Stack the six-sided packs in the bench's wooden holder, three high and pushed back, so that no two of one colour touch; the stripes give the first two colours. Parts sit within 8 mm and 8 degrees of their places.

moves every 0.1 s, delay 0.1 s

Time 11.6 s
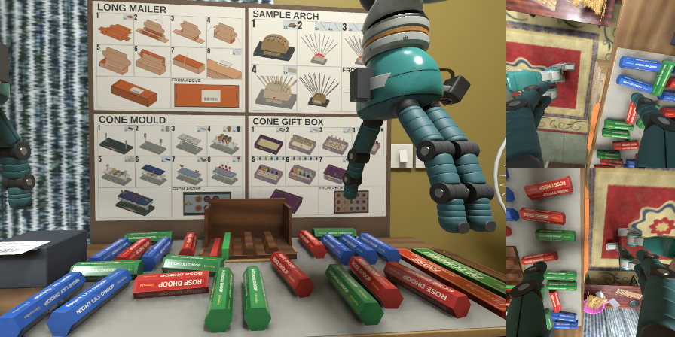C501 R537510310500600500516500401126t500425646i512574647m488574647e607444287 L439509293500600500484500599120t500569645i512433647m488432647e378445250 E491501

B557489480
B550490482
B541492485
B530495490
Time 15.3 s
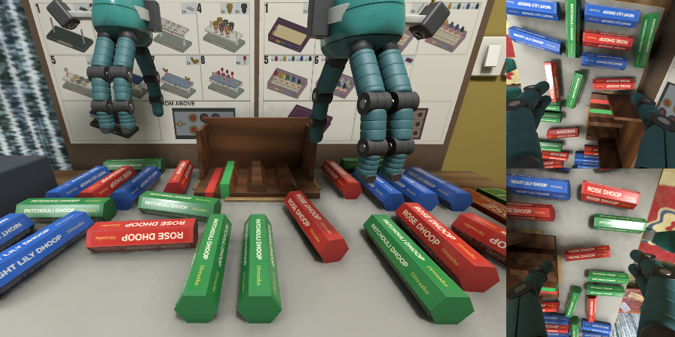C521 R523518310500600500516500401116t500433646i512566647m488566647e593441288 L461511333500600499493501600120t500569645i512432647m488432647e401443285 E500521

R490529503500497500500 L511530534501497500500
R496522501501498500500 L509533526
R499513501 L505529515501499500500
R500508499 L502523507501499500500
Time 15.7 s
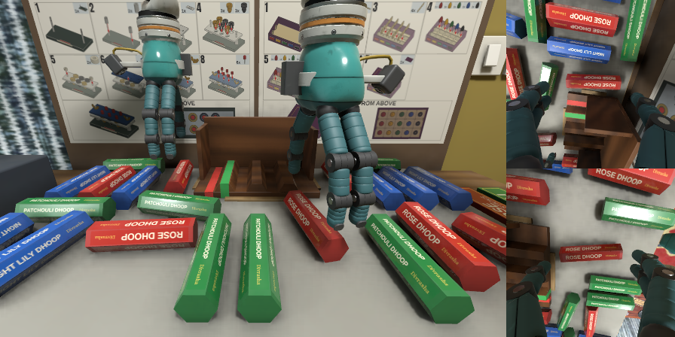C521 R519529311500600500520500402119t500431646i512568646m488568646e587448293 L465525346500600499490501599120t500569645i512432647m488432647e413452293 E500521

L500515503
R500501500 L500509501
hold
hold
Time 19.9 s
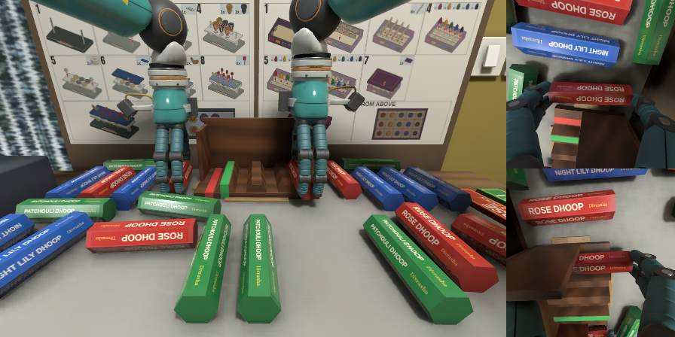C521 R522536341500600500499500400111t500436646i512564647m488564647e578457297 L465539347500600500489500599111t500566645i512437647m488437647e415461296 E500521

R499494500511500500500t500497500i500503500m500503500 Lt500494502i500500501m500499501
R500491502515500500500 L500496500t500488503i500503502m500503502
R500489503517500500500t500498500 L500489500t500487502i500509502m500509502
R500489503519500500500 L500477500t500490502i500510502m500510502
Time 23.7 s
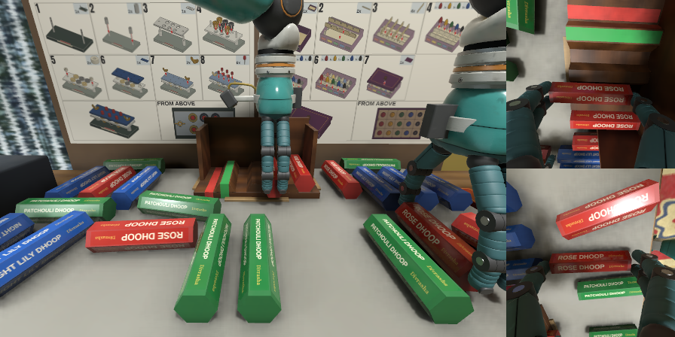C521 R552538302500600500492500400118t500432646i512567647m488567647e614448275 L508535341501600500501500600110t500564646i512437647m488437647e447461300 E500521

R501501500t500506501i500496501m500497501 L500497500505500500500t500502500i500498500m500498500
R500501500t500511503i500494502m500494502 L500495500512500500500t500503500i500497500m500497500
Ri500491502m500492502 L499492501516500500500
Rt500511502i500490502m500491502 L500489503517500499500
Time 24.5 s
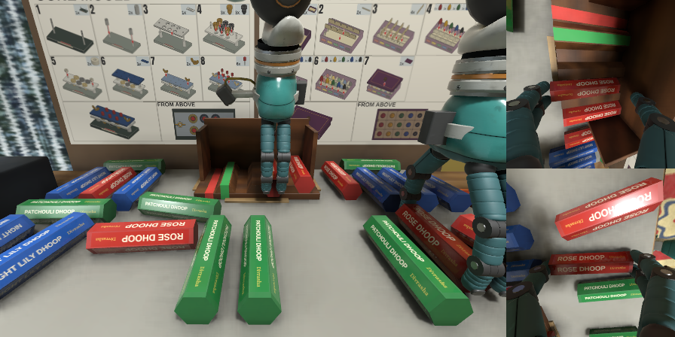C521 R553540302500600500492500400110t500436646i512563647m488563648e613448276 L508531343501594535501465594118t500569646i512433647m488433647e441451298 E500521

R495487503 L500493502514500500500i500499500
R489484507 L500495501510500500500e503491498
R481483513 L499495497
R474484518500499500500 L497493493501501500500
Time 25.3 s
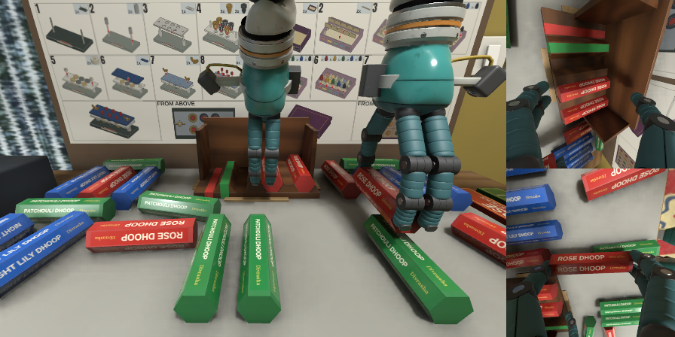C521 R538529312500600500493500400110t500436646i512563647m488563648e601445284 L503524340503584554507446584120t500569646i512432647m488432647e434442296 E500521

R467493522 L469499488494516505500
R467494523501499500500 L472500490494516505500
R466495523501498500500 L474500491495517505500e472493489
R466497523 L475500492495517505500
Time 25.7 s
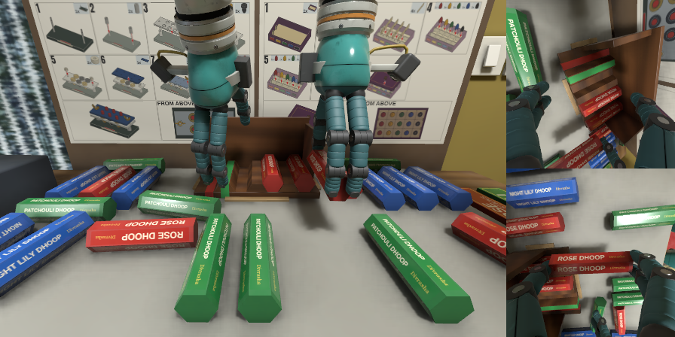C521 R523525322500600500495500400110t500436646i512563647m488563648e587444292 L489523335509588546531454583120t500569646i512432647m488432647e419439292 E500521

R466498523 L475500493495517505500
R467500522500499500500 L476501493494516506500
R467501522501498500500 L477501494494516506500
R468502521 L478501494495517505500
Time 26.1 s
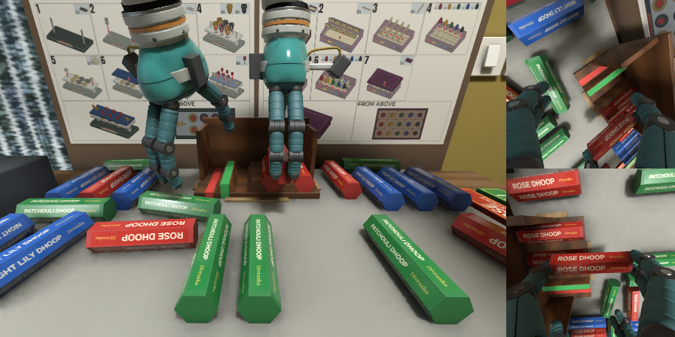C521 R509524332500600499497499400110t500436646i512563647m488563648e571448297 L479523331512592536554463575120t500569646i512432647m488432647e408437287 E500521

R473504518 L478501494495517505500
R480507514 L478501494495517505500
R488510509 L478501494495517505500
R493510505500499500500 L478501493495517506500
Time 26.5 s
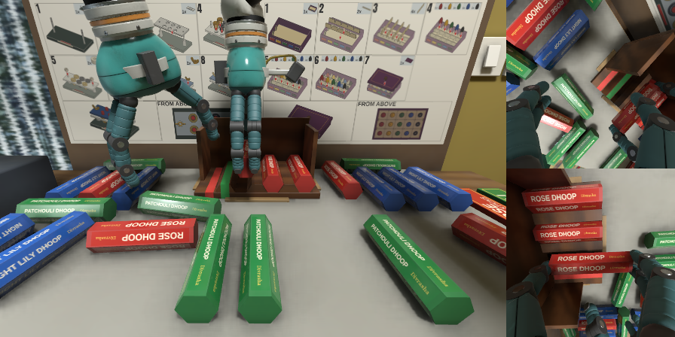C521 R497526340501600500499500400110t500436646i512563647m488563648e557453299 L469524328513596526574473561120t500569646i512432647m488432647e400438283 E500521

R497507502 L478501494495516506500e489499492
R499505500 L477502494495516505500e490499492
L476502493495517505500
L475503493494517506500
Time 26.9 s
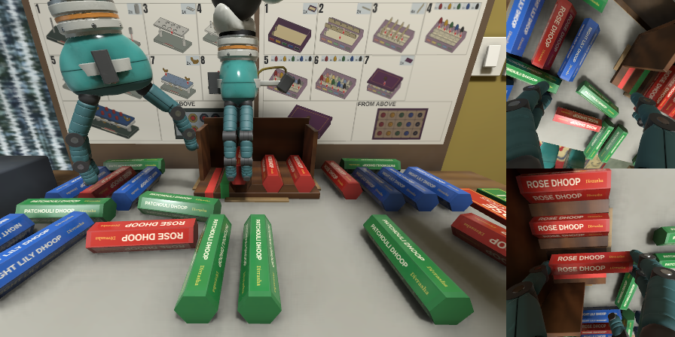C521 R495530341501600500500500400110t500436646i512563647m488563648e554455299 L459524325511598516589484542120t500569646i512432647m488432647e395438279 E500521

L473503493494517506500
L471504492495517505500
L468505491495516505500
L468506491496514505500
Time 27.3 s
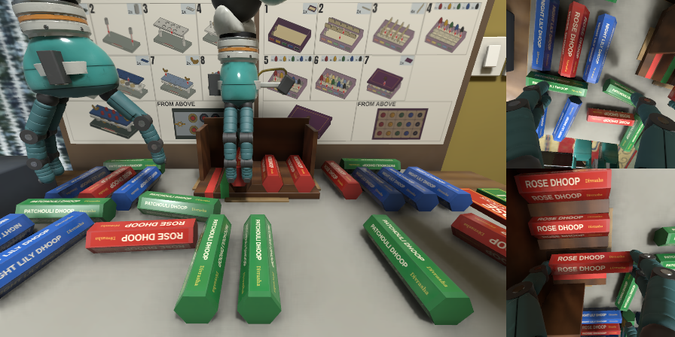C521 R495530341500600500500500400110t500436646i512563647m488563648e554455299 L447526321505600506598494519120t500569646i512432647m488432647e389440275 E500521

L473508492497510504500
L480509494498507502500
L489508497499504501500
L497506499
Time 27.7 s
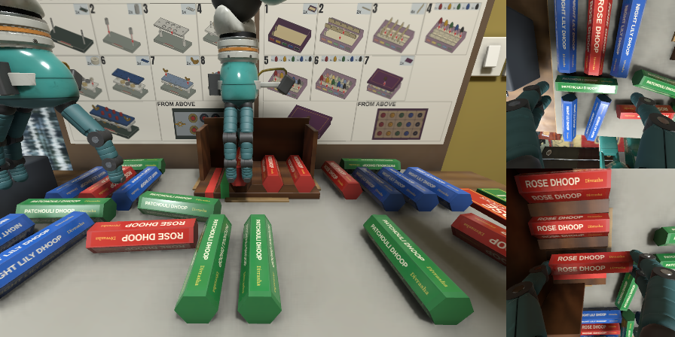C521 R495530341500600500500500400110t500436646i512563647m488563648e554455299 L436529318501600500600499503120t500569646i512432647m488432647e384442271 E500521

L500504500
hold
hold
hold
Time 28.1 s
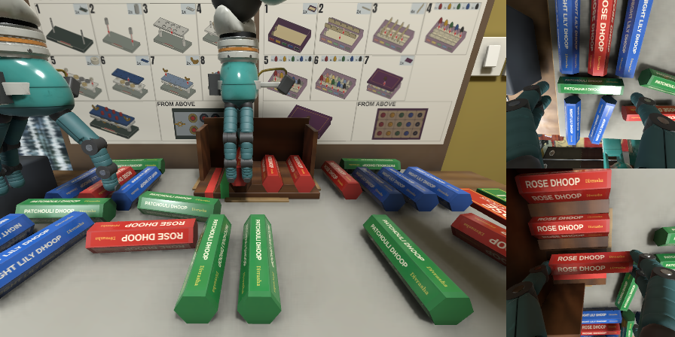C521 R495530341501600500500500400110t500436646i512563647m488563648e554455299 L435531318500600500600500502120t500569646i512432647m488432647e384443271 E500521

R501504500
R501509500500500501500
R500512500
R500511501
R500508501
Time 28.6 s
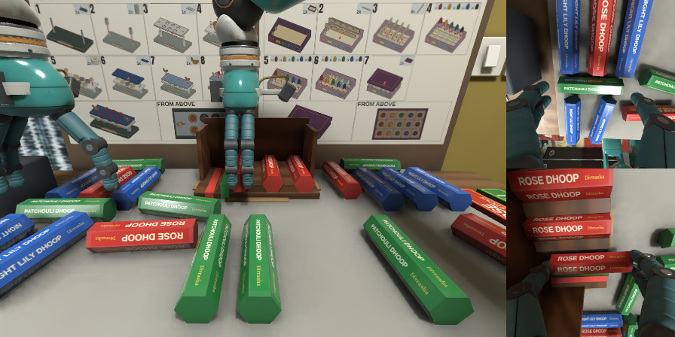C521 R495533341500600500499500400110t500436646i512563647m488563648e554457300 L435531318500600500600500502120t500569646i512432647m488432647e384443271 E500521

R500506500t500508501i500493501m500494501
R500504500t500503500i500498500m500498500
R500501501501500500500t500499500i500501500m500501500
R500497501506500500500t500498500i500502500m500502500
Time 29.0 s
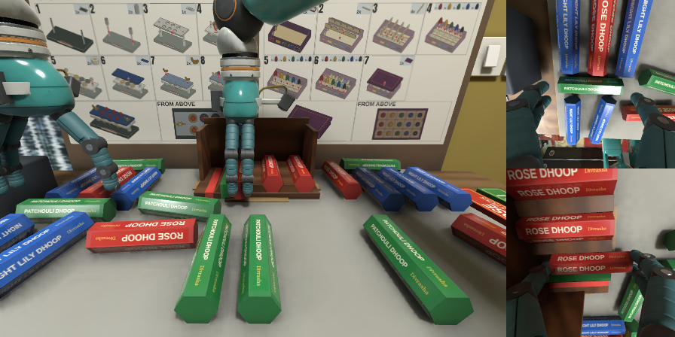C521 R495536341500600500499500400111t500436646i512564647m488564647e554459300 L435531318500600500600500502120t500569646i512432647m488432647e384443271 E500521

R500493500511500500500t500498501i500502501m500502501
R500490501515500500500
R500489503518500500500
R500490504519500500500t500498500m500499500
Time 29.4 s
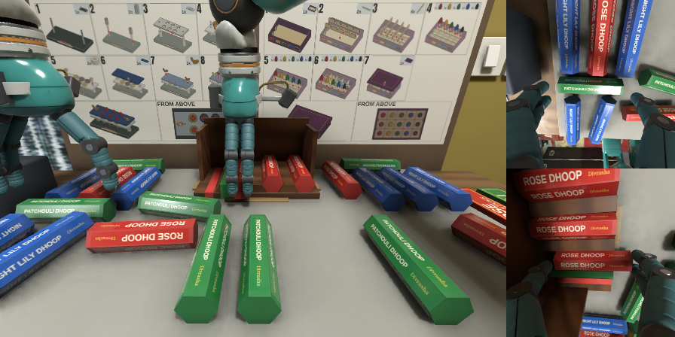C521 R495534342500599515500515401116t500433646i512567647m488567648e557454299 L435531318500600500600500502120t500569646i512432647m488432647e384443271 E500521

R500490503519500500500i500500499m500500499
R500490502518500500500e499479495
R500491502518500500500t500500499e497483496 Le502496501
R499493501515500500500i500501500
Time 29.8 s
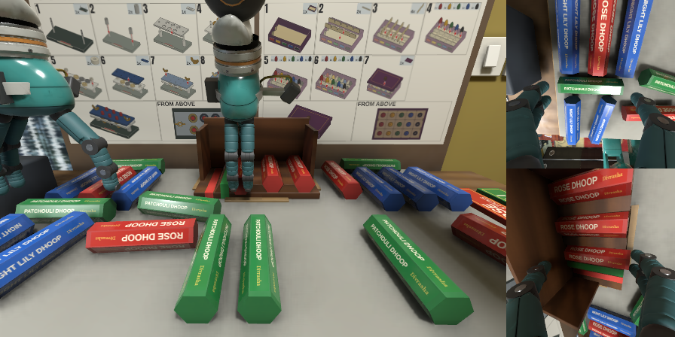C521 R495529344500591542499542409118t500431646i512566647m488566647e559445297 L435531318500600500600500502120t500569646i512432647m488432647e384443271 E500521

R500494500511500500500t500500499i500501500m500501500
R500494496506500500500
R500493491t500499500
R501493480497500500500
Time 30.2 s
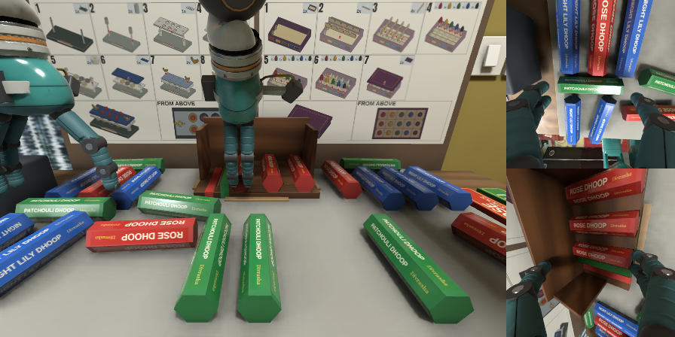C521 R495526344500582557499557418119t500432646i512567647m488567647e558441296 L435531318500600500600500502120t500569646i512432647m488432647e384441271 E500521

R502493469492500500500
R503494461487500500500e507486495
R504496458484500499500e508489496
R505498459482500499500e510495498
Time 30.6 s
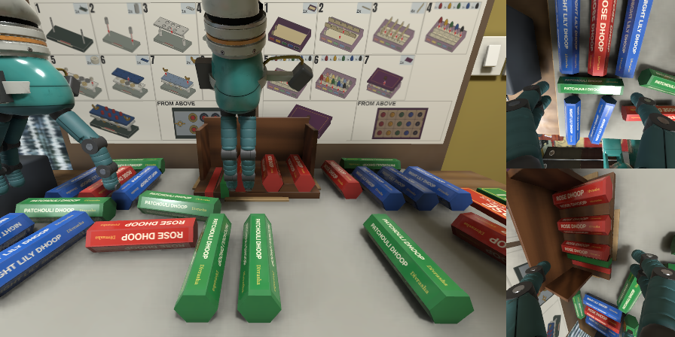C521 R496523331500588548499548412120t500431646i512567647m488568647e561437295 L435531318500600500600500502120t500569646i512432647m488432647e384441271 E500521

R505500461481500500500e511499499
R506502462481500500500
R507505461481500500500i500501500
R507508460483500500500
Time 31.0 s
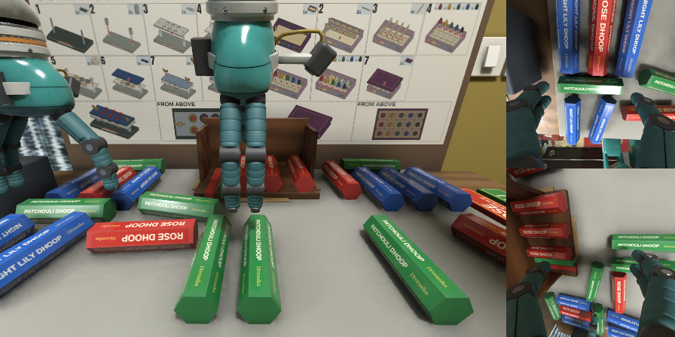C521 R498523314500597524500524403120t500431646i512567647m488568647e565436294 L435531318500600500600500502120t500569646i512432647m488432647e384442271 E500521

R507510462485500500500
R506512470489500500500
R504512481494500500500
R502510491
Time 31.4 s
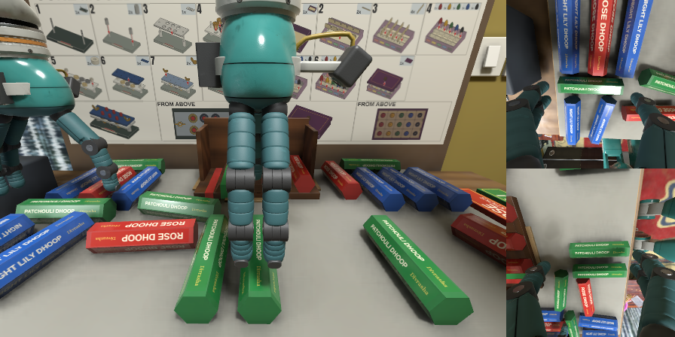C521 R501527297500600502500502400120t500431646i512568647m488568647e569440295 L435531318500600500600500502120t500569646i512432647m488432647e384442271 E500521

R500508497499500500500
hold
hold
hold
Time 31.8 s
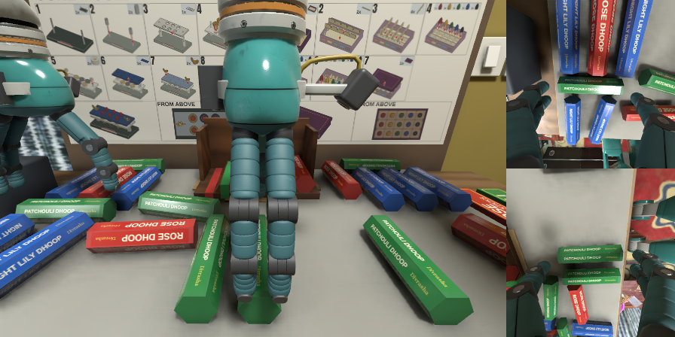C521 R502531295500600500500500400120t500431646i512568647m488568647e569442296 L435531318500600500600500502120t500569646i512432647m488432647e385441271 E500521

R500506500
R500512500
R500516500e496507503
R500516500e494505502
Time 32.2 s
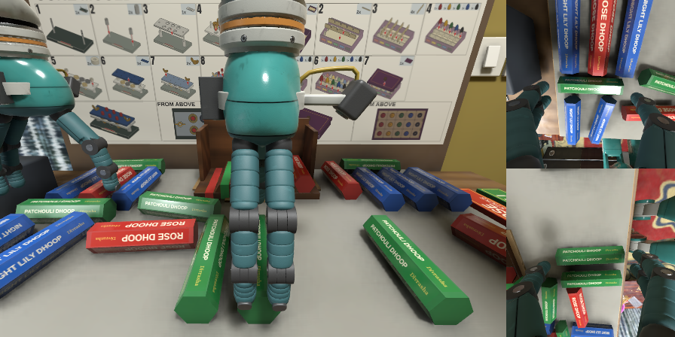C521 R502533295500600500500500400120t500431646i512568647m488568647e569444296 L435531318500600500600500502120t500569646i512432647m488432647e384442271 E500521

R500513500e496506502
R500508500t500504500i500496500m500497500 L501499500500500500500
R501507499t500511500i500488500m500489500
R500502501t500504501i500498501m500498501
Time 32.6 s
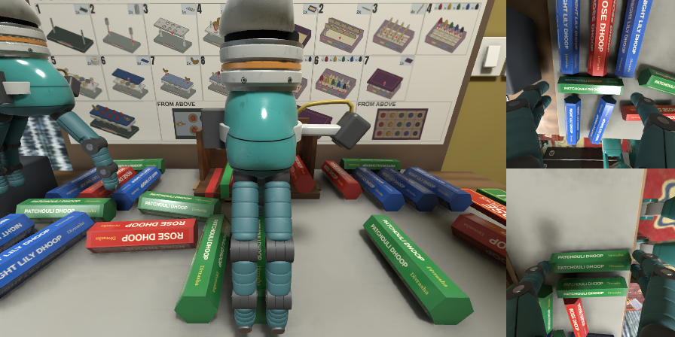C521 R502539295500600500500500400119t500432646i512568647m488567647e567446297 L435531318500600500600500502120t500569646i512432647m488432647e385442271 E500521

Rt500506502i500498501m500498501
Rt500510503i500495502m500495502
R500495499i500493502m500493502
R501489501t500510501i500492501m500491501
